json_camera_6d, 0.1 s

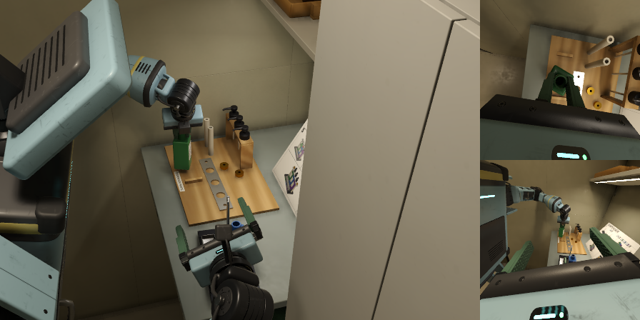R -50 106 970, -26 -53 81, 91 -41 2, 110. L -176 -79 1639, -12 44 89, 97 -12 19, 24. Base. Camera 1081, 2 -80 -60
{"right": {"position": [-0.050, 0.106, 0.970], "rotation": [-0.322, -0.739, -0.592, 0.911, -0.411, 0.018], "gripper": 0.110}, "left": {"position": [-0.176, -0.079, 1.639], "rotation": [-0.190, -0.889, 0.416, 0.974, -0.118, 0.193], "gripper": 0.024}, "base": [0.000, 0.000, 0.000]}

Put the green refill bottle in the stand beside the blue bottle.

{"right": {"position": [-0.050, 0.106, 0.970], "rotation": [-0.322, -0.739, -0.592, 0.911, -0.411, 0.018], "gripper": 0.110}, "left": {"position": [-0.165, -0.094, 1.605], "rotation": [-0.044, -0.899, 0.435, 0.998, -0.019, 0.063], "gripper": 0.001}, "base": [0.000, 0.000, 0.000]}
